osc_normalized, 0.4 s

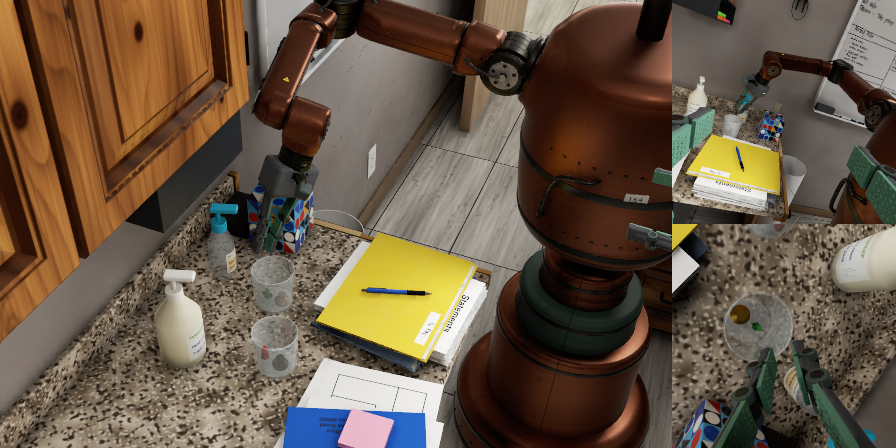R 517 -587 141, 30 -23 -93, 78 -51 38, 20. L 443 63 397, -12 -99 -7, -99 11 8, 138. Camera 1582 31 1192, -71 -31 -63, -41 91 1

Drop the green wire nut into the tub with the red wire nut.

[0.032, 0.039, -0.046, -0.054, 0.273, 0.359, 0.70, 0.000, 0.000, 0.000, 0.000, 0.000, 0.000, -1.00]
